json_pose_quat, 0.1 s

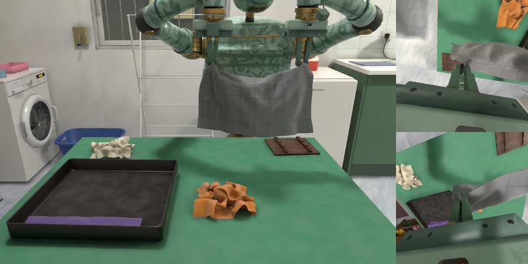R 500 -143 348, 0 -1 -100, 0 100 -1, 3. L 500 127 348, 0 0 -100, 1 -100 0, 12. Base. Camera 1457 -118 479, -93 -7 -36, -7 100 -1
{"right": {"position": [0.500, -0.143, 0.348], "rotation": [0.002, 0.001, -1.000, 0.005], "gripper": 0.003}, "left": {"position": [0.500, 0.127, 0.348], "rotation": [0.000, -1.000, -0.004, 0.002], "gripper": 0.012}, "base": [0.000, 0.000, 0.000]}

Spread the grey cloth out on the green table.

{"right": {"position": [0.497, -0.168, 0.351], "rotation": [0.003, 0.001, -1.000, 0.006], "gripper": 0.006}, "left": {"position": [0.497, 0.101, 0.351], "rotation": [-0.001, -1.000, -0.004, 0.002], "gripper": 0.007}}
